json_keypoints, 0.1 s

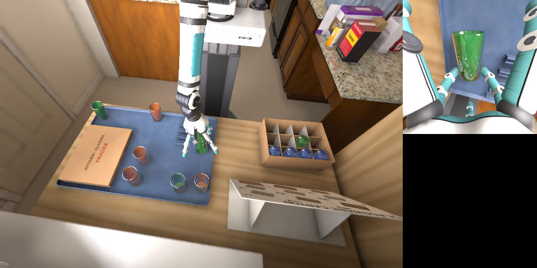R 527 -10 846, -3 18 -98, -71 -70 -11, 158, tips 0 -118 127, 111 -36 129, 18 25 153, -69 95 129, -31 -9 153. Base. Camera 986 47 1552, -56 -6 -83, -14 99 2
{"arm": {"points": [530.4, -31.9, 964.3, 590.0, 52.1, 856.0, 464.1, -72.5, 836.6], "thumb": [0.0, -118.4, 126.9], "index": [111.5, -36.0, 129.5], "middle": [18.1, 24.7, 152.9], "ring": [-69.0, 94.7, 129.3], "little": [-31.2, -8.9, 153.3]}, "base": [0.0, 0.0, 0.000]}

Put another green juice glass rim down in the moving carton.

{"arm": {"points": [537.2, -17.6, 982.9, 598.9, 55.2, 867.9, 473.3, -70.8, 858.7], "thumb": [0.0, -118.5, 126.8], "index": [111.4, -36.0, 129.5], "middle": [14.0, 21.1, 151.6], "ring": [-69.4, 95.1, 128.8], "little": [-26.9, -6.3, 152.2]}}
